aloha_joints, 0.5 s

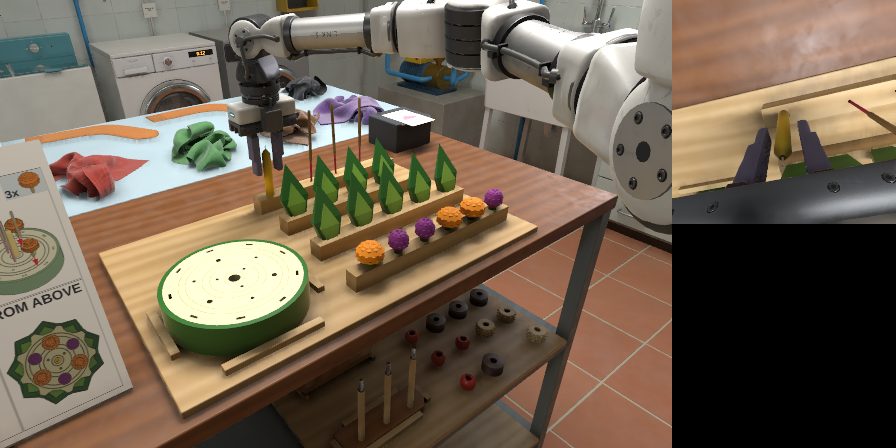R joints 31 95 -98 63 -82 85 -148, 890 2 939, 0 1 -100, -1 -100 -1, 32. Torso joints 679. Base. Camera 153 367 1273, 71 -50 -50, -59 -81 -3
[0.549, 1.657, -1.702, 1.108, -1.428, 1.487, -2.585, 0.29, 0.679, 0.000, 0.000, 0.000]

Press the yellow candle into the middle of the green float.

[0.550, 1.657, -1.703, 1.106, -1.428, 1.486, -2.587, 0.00, 0.679, 0.000, 0.000, 0.000]
